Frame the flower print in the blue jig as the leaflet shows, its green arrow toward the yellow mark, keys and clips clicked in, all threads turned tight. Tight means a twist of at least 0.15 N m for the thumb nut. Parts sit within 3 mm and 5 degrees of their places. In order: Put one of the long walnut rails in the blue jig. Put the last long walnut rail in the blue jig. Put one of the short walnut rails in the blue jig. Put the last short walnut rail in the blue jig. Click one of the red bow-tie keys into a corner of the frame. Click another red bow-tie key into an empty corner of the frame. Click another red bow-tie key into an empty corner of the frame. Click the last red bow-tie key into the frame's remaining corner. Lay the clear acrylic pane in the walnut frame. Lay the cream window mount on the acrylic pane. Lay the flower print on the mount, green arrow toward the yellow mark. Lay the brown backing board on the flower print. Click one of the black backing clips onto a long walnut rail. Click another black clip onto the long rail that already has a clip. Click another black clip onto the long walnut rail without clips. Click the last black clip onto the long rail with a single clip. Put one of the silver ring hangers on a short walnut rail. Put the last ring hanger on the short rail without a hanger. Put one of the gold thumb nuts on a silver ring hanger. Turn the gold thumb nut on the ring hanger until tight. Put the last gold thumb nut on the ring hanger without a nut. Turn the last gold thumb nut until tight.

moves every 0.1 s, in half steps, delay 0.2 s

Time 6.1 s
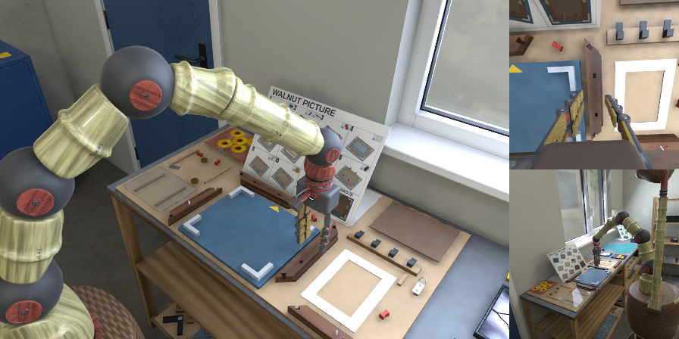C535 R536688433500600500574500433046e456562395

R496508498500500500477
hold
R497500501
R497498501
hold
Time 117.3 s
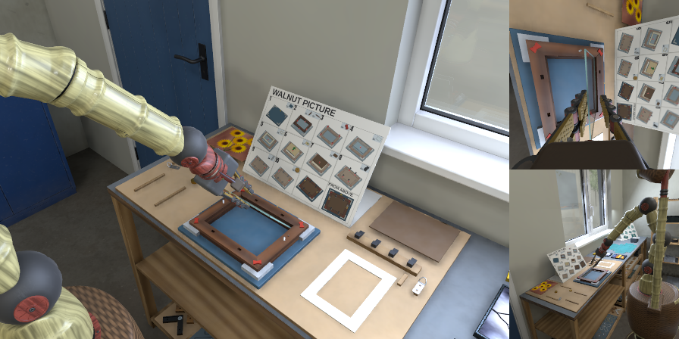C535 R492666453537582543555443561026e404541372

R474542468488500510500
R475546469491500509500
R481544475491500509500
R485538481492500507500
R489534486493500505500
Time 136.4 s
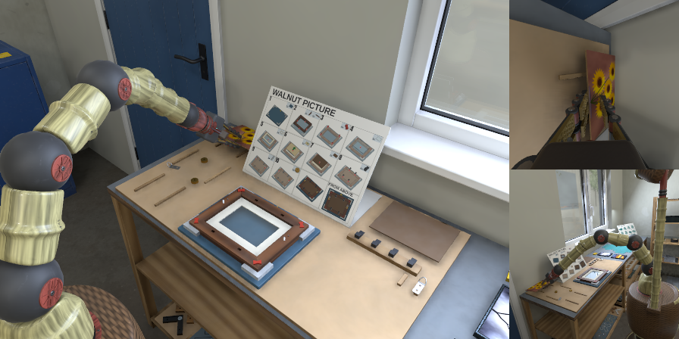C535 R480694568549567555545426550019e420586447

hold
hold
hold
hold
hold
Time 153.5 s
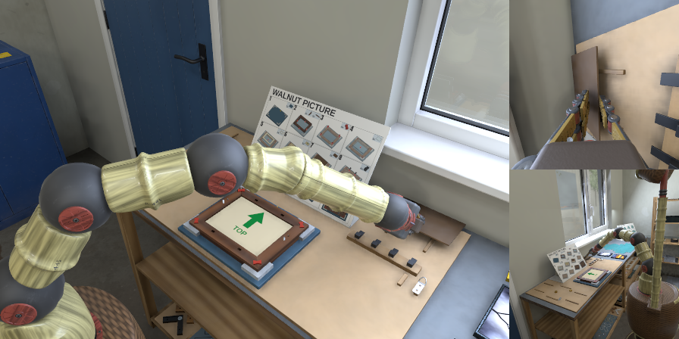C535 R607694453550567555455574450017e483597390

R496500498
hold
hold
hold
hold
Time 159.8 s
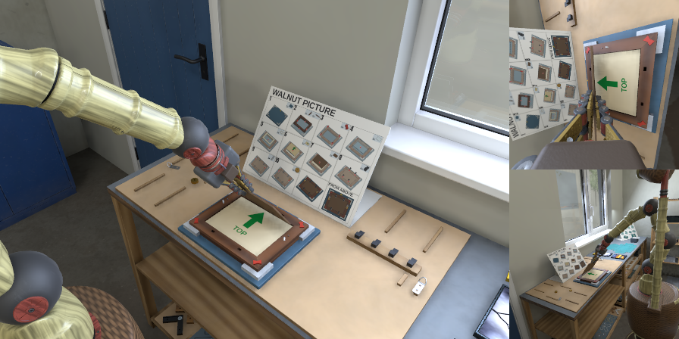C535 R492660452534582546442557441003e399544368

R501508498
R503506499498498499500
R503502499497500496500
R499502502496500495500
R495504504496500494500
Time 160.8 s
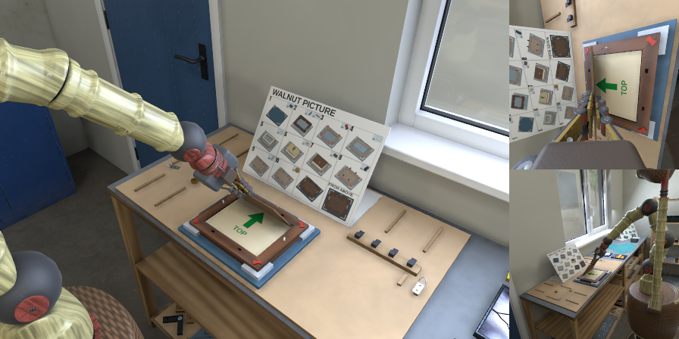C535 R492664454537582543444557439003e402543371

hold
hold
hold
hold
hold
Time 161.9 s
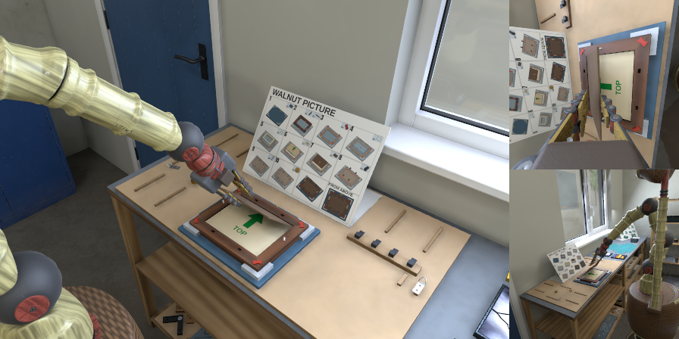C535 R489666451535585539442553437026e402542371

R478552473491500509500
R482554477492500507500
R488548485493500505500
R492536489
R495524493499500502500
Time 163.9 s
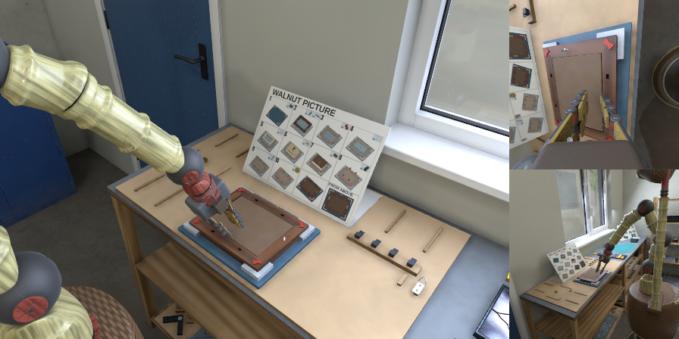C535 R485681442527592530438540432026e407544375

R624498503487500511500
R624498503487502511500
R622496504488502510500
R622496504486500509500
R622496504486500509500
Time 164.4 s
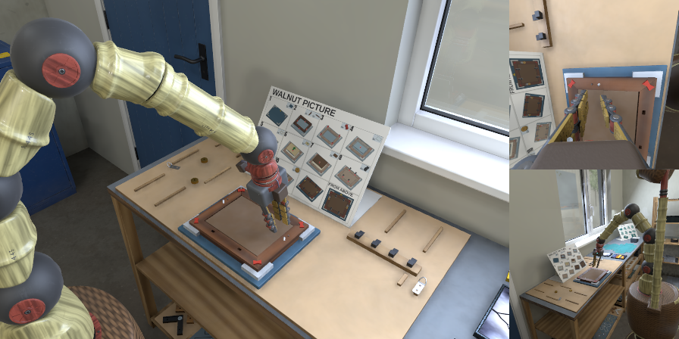C535 R517680444515597519434524428026e431549387

R623498505486500509500
R623498505486500509500
R620498508488500510500
R607496506489500508500
R590498504490500506500
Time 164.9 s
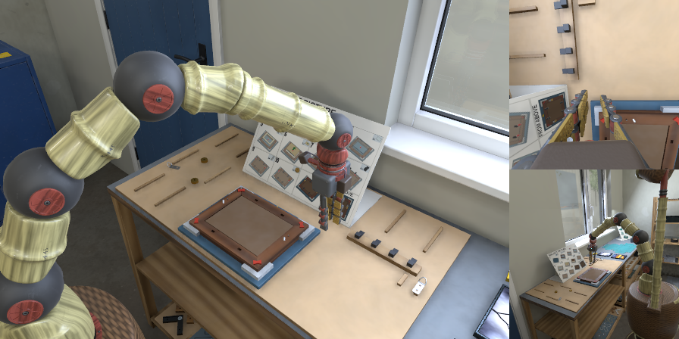C535 R550680445504600506433507426026e459564397

R559504503
R532510503497500501500
R511512501498500499500
R502512501
R497510501
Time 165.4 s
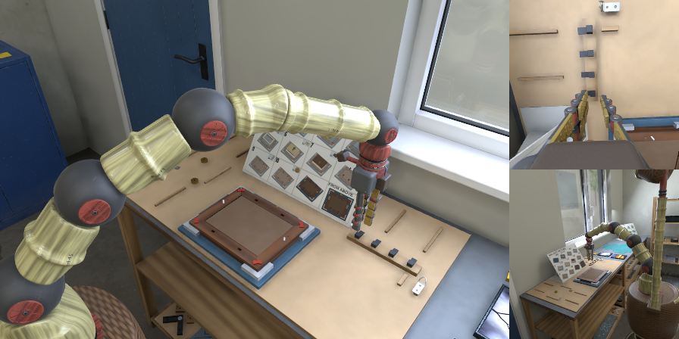C535 R569682446498600500433499426026e477582403

R497504501
hold
hold
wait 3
R494496499
hold
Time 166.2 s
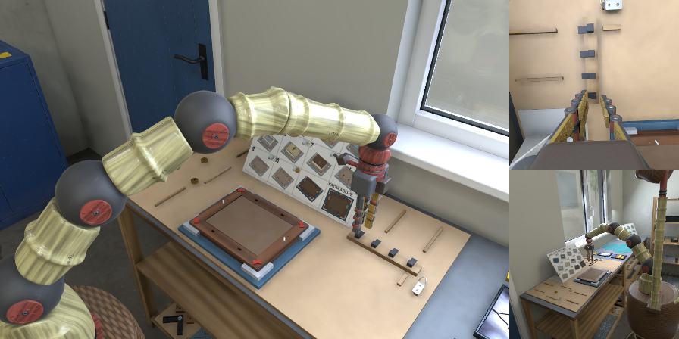C535 R569685446499600500433499426026e478584404

hold
R497496501
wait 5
R497510501
R498524504501498498500
R496528503
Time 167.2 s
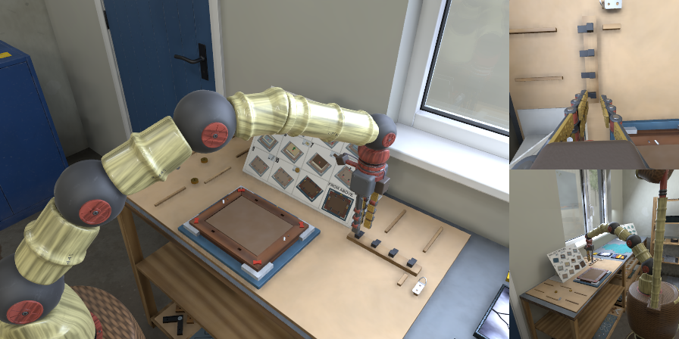C535 R569685446499600500433499426026e478584404

R497518501
R496510498
R496506498500500500482
hold
R497500501
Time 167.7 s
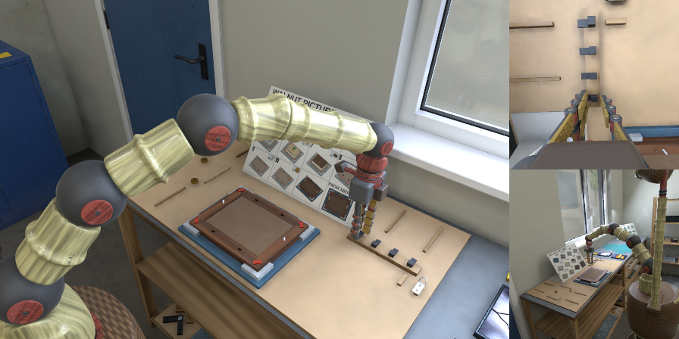C535 R569691447500600500433500425026e479586404

hold
hold
hold
R496496498
hold
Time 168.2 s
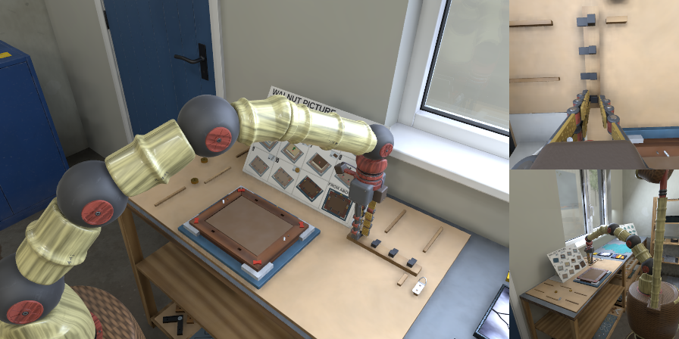C535 R569692447500600500433500425016e479586405

hold
hold
R494452499
R484414496
R450416488
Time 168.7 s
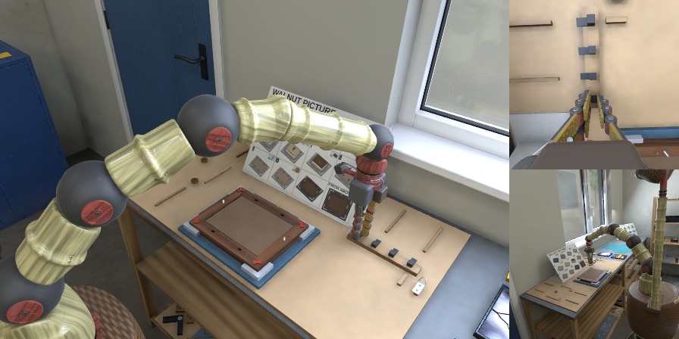C535 R569692447500600500433500425013e479586405

R412454479
R389480475
R381490473
R378496471
R376498470
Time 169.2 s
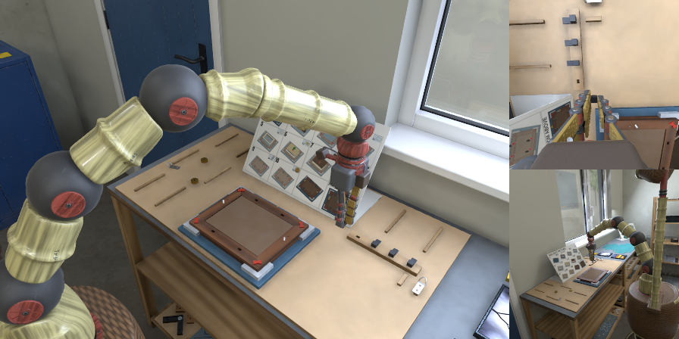C535 R553678443501600500433501425013e464569399

R376498470
R375496472499502502500
R375496472
R378496471
R390496473
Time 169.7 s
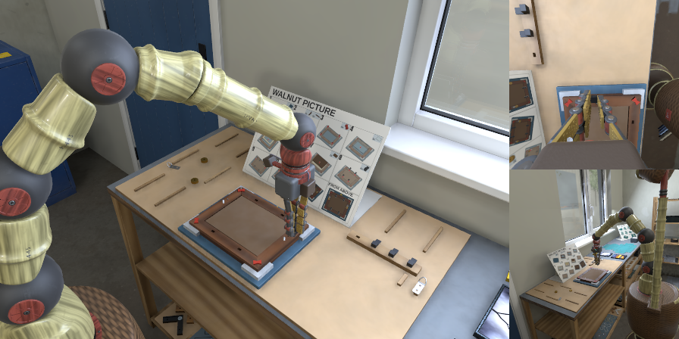C535 R520678435501600500433501426013e441553391

R406498477
R434504484
R462512492
R484516496
R496514498
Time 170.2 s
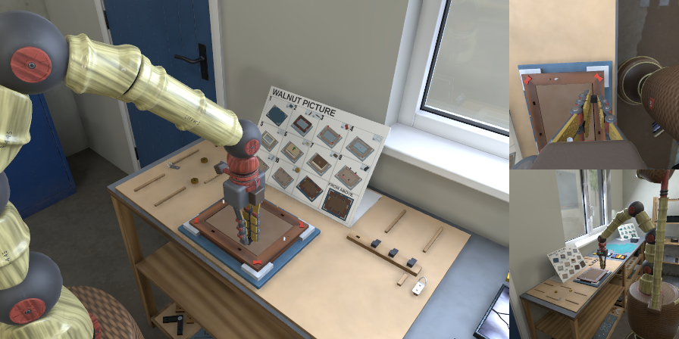C535 R493678429501600500433501426013e423546383

R499510497
R499504497
hold
R498498499
hold
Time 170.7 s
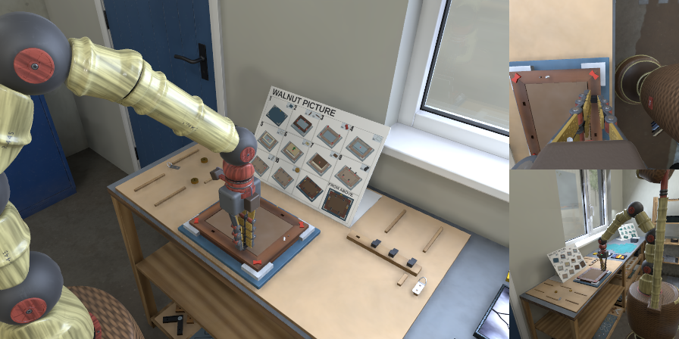C535 R491682428500600500433500426013e424546384

hold
hold
hold
R501498498
R502498496
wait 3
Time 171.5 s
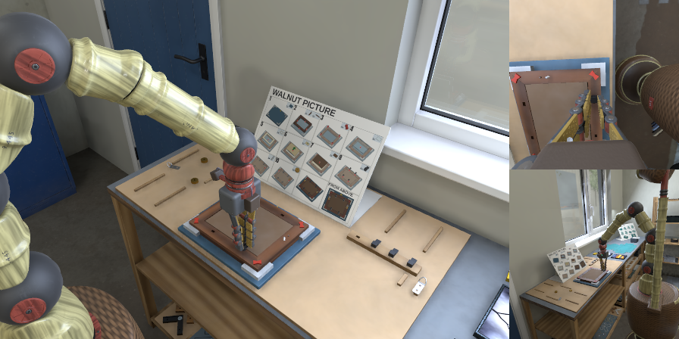C535 R492682428500600500433500426013e424546384

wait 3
R490502506
R484504514
R485504512
R489504508
R494506504
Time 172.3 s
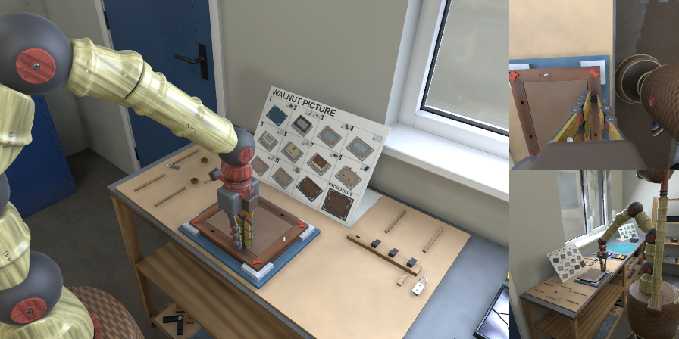C535 R490683430500600499433500426013e424547385

R497508501
R499508497
R501508498502500501500
R499504497
hold
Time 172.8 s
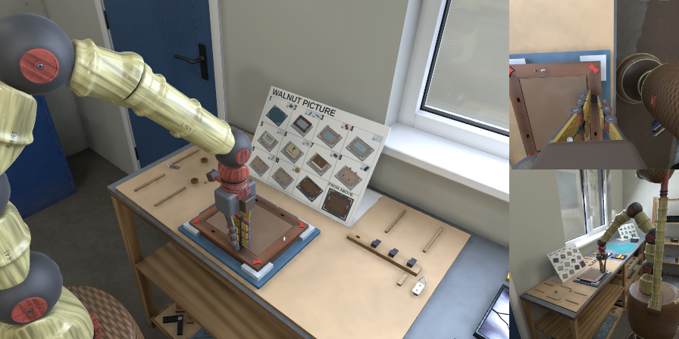C535 R489686431500600500433500426013e424547386

hold
R498510499
R498520499
R498526499
R498530499
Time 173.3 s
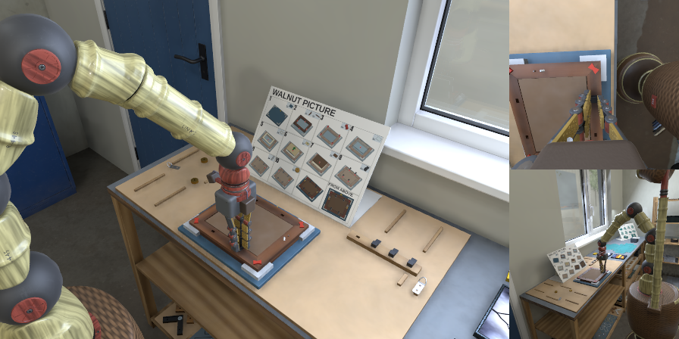C535 R489686431500600500433500426013e425547386

hold
hold
R499522497
hold
R499520497
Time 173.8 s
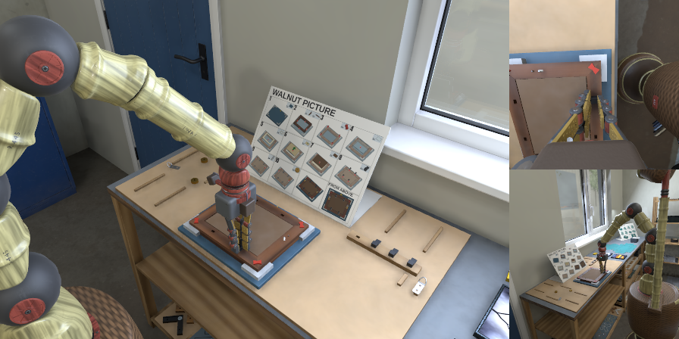C535 R489688431500600500433500426013e426548387

R499506497
R499494497500500500513
R498490499
R499490497500500500500
hold
hold
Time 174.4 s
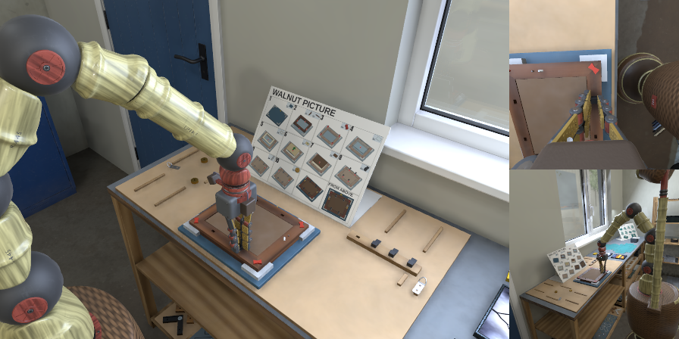C535 R489687431499600500433499426015e425548386

hold
R498496499
R498482499
R505466498
R542464501
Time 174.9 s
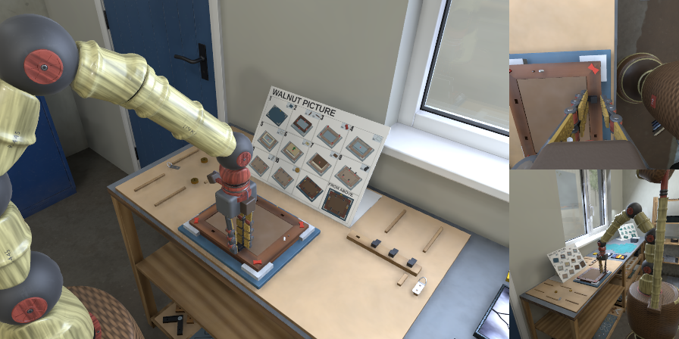C535 R489686431499600500433499426026e425548386

R580472505
R610486509
R619496509
R622498507
R622496507
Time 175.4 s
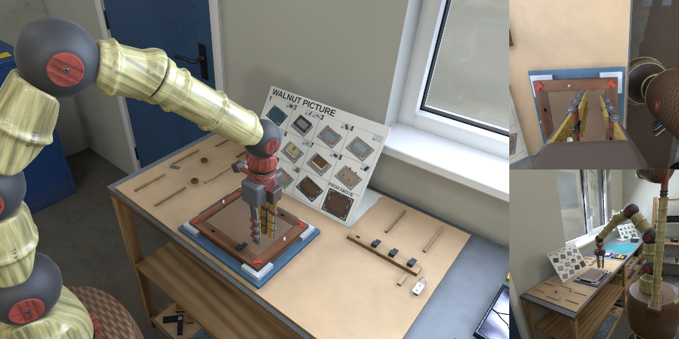C535 R507680433499600500433499426026e432549388

R620496508
R620498508
R622498508
R622498508
R621498510
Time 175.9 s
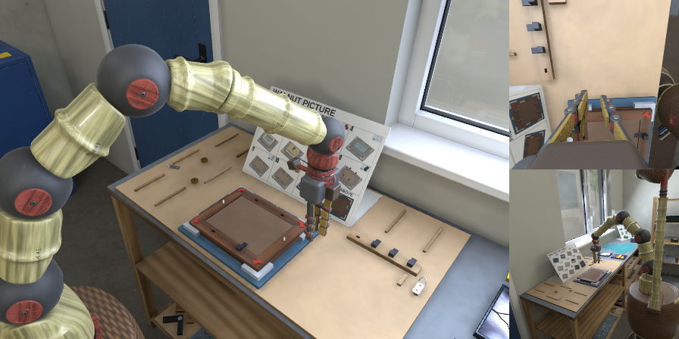C535 R540680435498600500433498426026e454561394

R618498511
R605498509
R588498507
R561504504
R534510504
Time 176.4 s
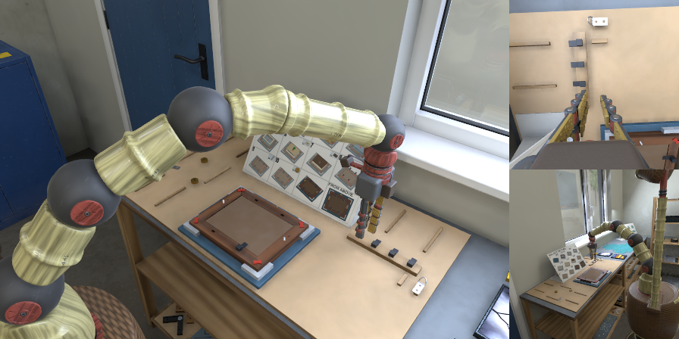C535 R571681438498600500433498426026e477580399

R511514501
R500512500
R496510500
R497506501
hold
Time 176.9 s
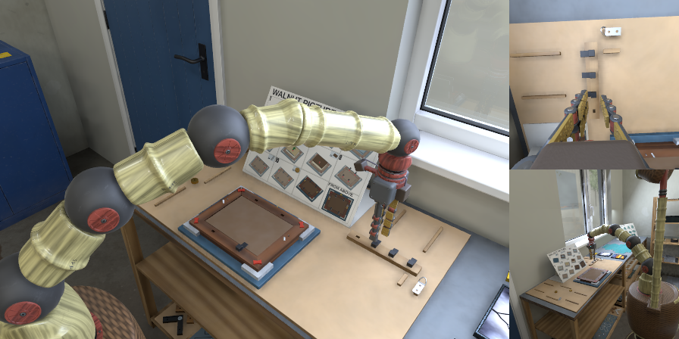C535 R578684438499600500433499426026e483589400

hold
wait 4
R496494500
hold
hold
hold
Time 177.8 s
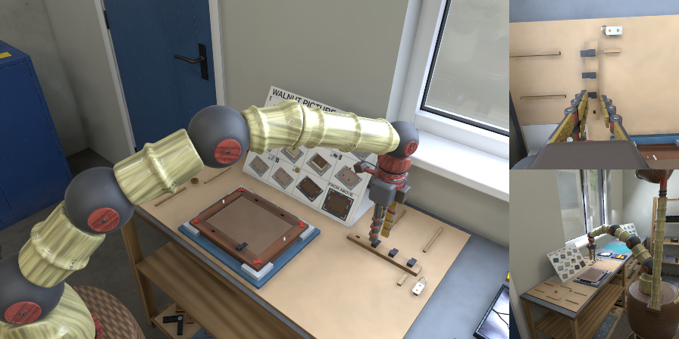C535 R578685438499600500433499426026e483589400

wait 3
R497510501
R496524503501498498500
R495528502
R496518500
R496512498
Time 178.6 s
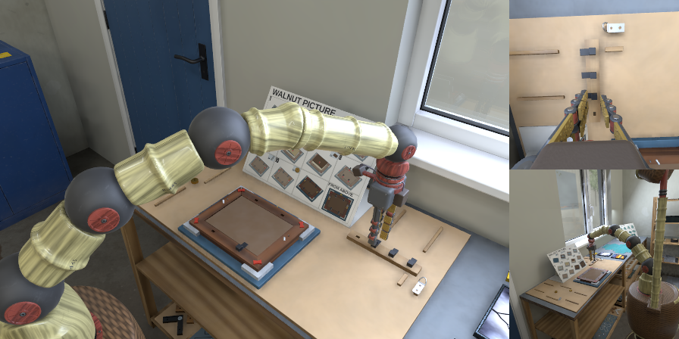C535 R578689439500600500433500425026e484590401

R496508498498500499481
hold
R497500501500500500500
hold
hold
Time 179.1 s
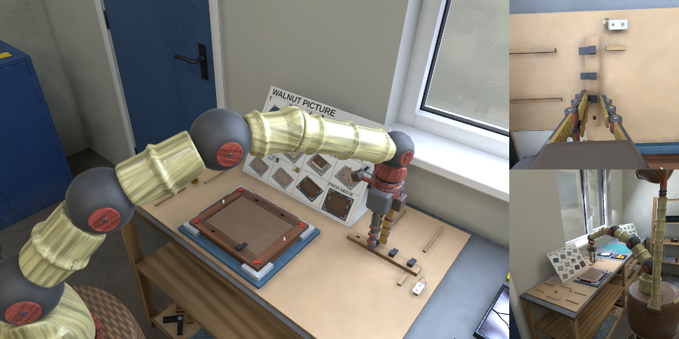C535 R578692439500600499433500425024e484591401

hold
hold
hold
R494454499
R485418499
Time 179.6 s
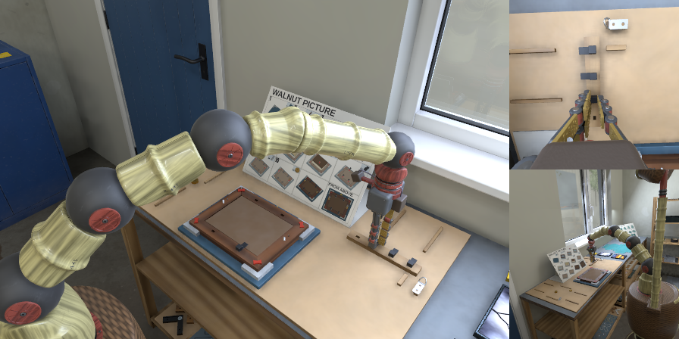C535 R578692439500600500433500425013e484591401

R453416503
R417452504
R391478507
R379490508
R372496508
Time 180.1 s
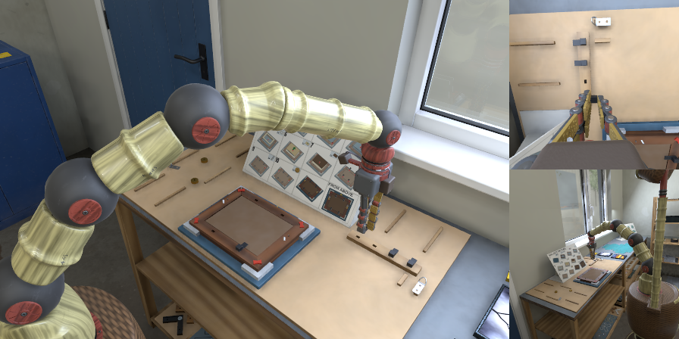C535 R566678439501600500433500425013e475579399

R372496508
R373496507
R373496507
R373496507
R372496508
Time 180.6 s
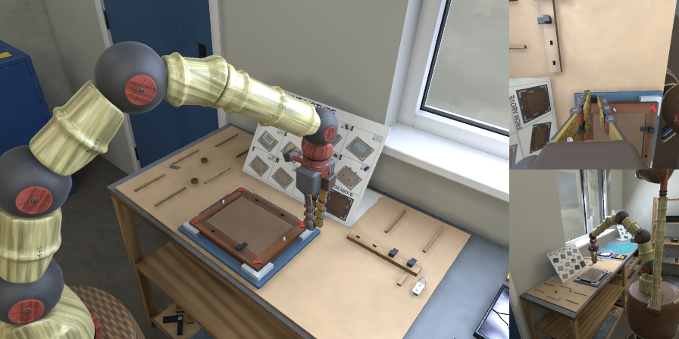C535 R532678441501600500433500425013e453560396

R372496508
R375496508
R375496508
R376496509
R388496508
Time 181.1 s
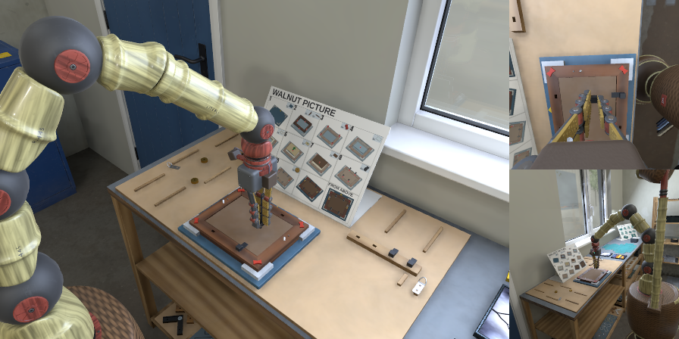C535 R499678444501600499433500425013e431550392

R405498505
R436504503
R461510502
R484516501501502503500
R496514500
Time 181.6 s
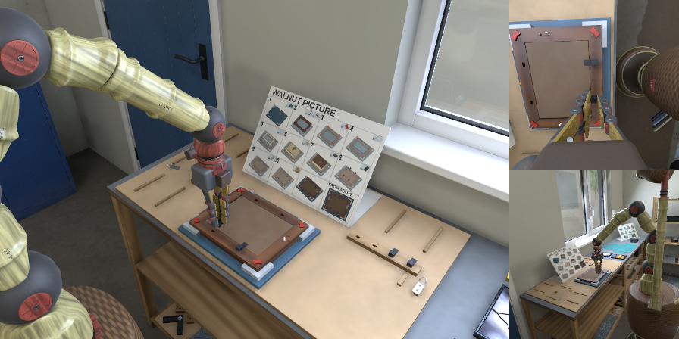C535 R474679445501600499433500425013e416545386

R501510498
R501504498
hold
R499498497
hold
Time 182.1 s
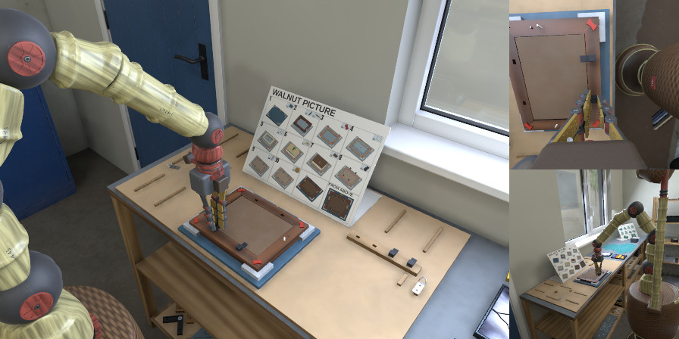C535 R473682445500600500433500426013e417546387

hold
hold
hold
R502498496
hold
R502498496
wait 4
